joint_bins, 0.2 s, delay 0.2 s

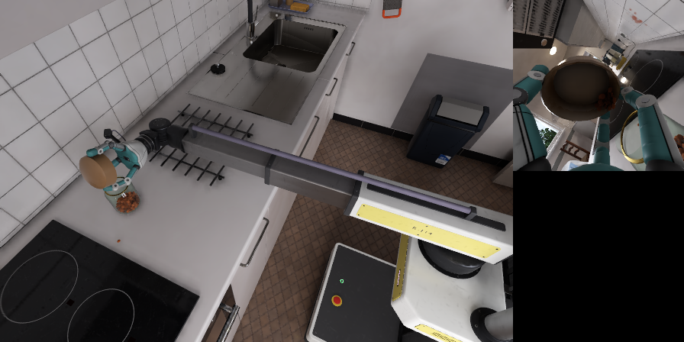R joints -2 218 259 100 -88 89, 967 275 1060, 0 98 18, 1 18 -98, 78, tips 0 -82 142, 18 23 149, -17 23 149. Torso joints 536. Camera 403 500 1641, 27 -56 -78, -91 -42 -1

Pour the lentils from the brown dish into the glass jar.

128 128 128 128 128 128 112 128 128 128 128 128 128 128 128 128 128
